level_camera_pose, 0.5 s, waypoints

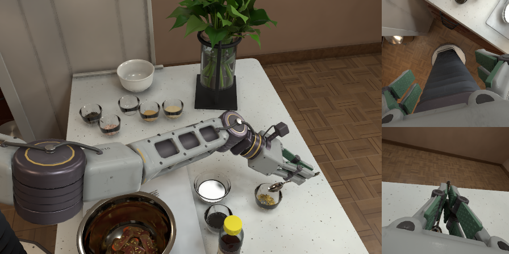R 273 709 580, 83 55 -7, -7 -2 -100, 6. L -557 504 826, 0 100 0, 83 0 -56, 112. Camera 851, 0 69 72, 100 0 0
R568677395583555493493498400006 L361626457500600500583500444112

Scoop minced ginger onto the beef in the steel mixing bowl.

R567678395587549492492498400000
